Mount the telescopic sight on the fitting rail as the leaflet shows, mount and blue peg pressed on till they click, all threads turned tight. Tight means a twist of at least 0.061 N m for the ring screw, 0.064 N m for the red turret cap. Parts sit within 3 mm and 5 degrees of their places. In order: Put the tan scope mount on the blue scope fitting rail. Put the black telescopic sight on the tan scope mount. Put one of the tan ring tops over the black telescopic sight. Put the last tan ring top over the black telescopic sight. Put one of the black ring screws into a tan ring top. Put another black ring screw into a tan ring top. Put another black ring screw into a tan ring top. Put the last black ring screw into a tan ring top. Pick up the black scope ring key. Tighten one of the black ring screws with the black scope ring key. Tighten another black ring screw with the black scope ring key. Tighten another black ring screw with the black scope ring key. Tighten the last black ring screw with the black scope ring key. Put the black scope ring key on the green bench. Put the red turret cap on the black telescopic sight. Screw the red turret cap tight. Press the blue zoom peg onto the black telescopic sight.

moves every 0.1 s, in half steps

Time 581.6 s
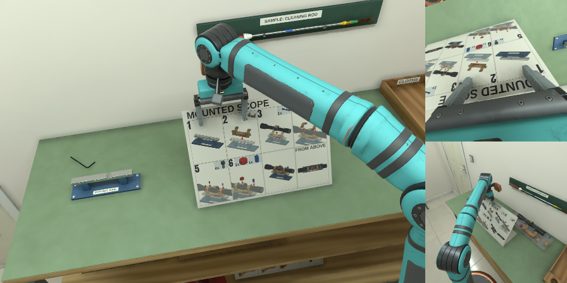C545 R496667434500600500401500484110

R502496498
R502492498
R502486498
R502474498
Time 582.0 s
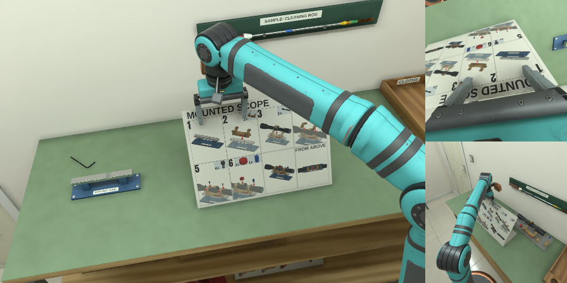C545 R496666434500600500401500484110

R502460498500500500497
R504446501502496502500
R508436503503490505492
R514434511505478509500
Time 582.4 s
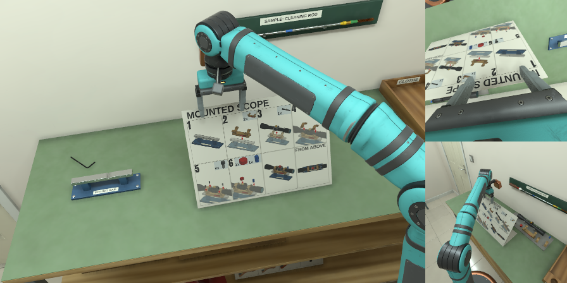C545 R497658435499600501402499481099

R521440516505464515489
R529454525507446522500
R537468531508432531487
R543482534506418536500
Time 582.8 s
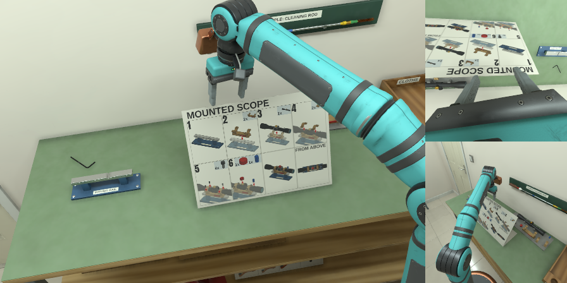C545 R501651439486599502413489453075

R548490538503410541487
R549494538498406541500
R550496537494404542488
R554496532488404540500
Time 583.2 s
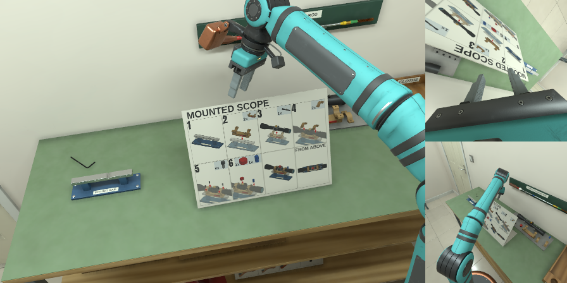C545 R507650444469595491445474421050

R555498531485404539493
R551502527483412533500
R546508521483422526497
R537514514485438519500
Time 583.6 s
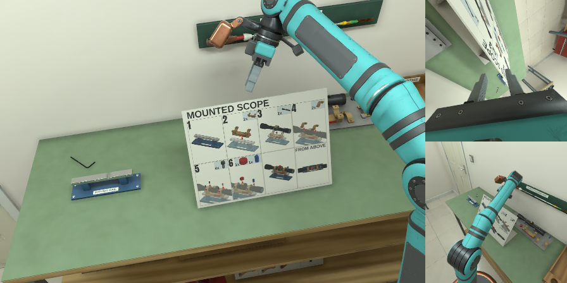C545 R516651450463585463499460408040

R528518509489456512500
R520518505492472508500
R512516502
R506512501
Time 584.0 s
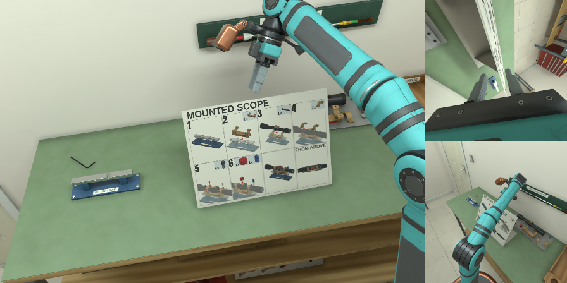C545 R518654451465582454516457411040

hold
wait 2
R503498496
hold
hold
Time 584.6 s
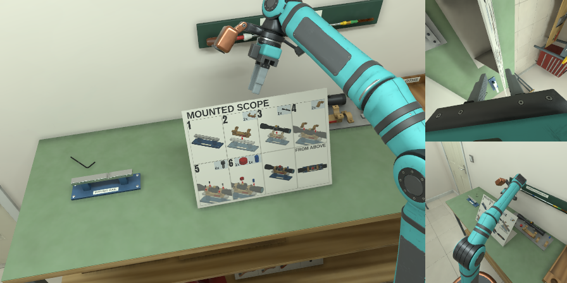C545 R518655451466582454516456411040

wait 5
R504496499
R505494497
hold
hold
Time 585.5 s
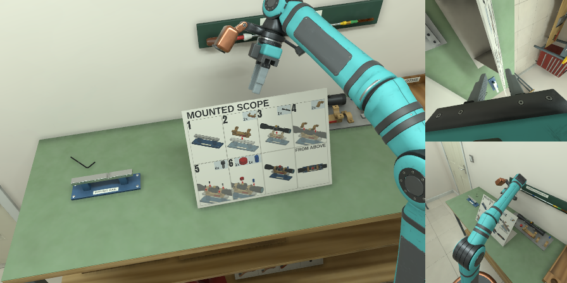C545 R519655450466582454516456411040

hold
R503498496500500500497
R504506493496500499500
R505514485494500499493
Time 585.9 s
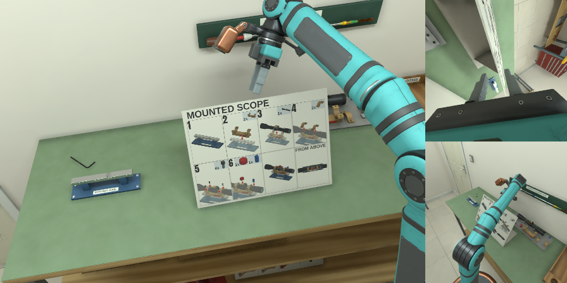C545 R519655450466581453516456412030

R505528476490500500500
R506536469486500499493
R506542469
R506540471492500498497
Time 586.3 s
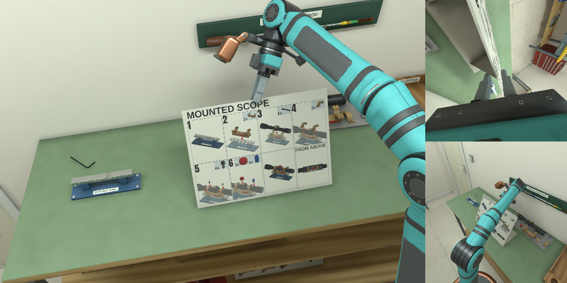C545 R519661446466578448516450415020

R507532475496500499500
R506524481
hold
hold
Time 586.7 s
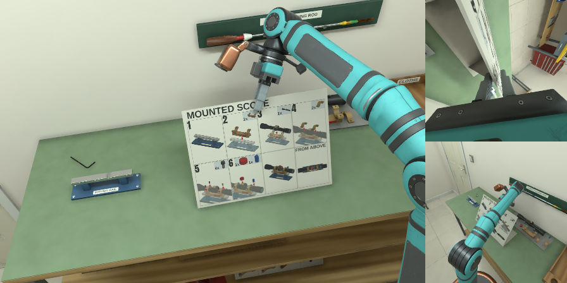C545 R520665443466578447515449415020

hold
R503498496500500500480
hold
hold
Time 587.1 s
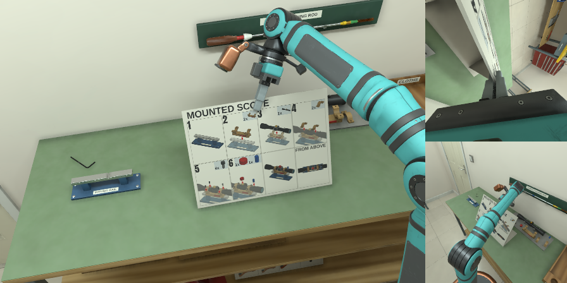C545 R520666443466578447515449415003

hold
R502498498
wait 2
R502494498
R502488498
R502484498
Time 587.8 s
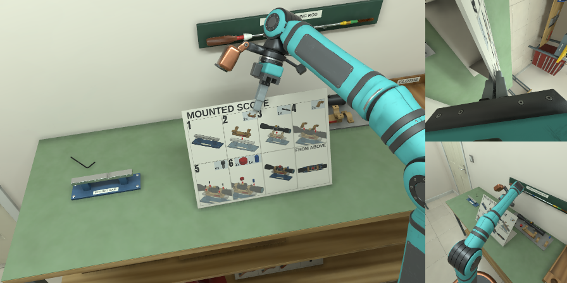C545 R520666443466578447515449415003

R503482496
hold
R502490498
R502492498
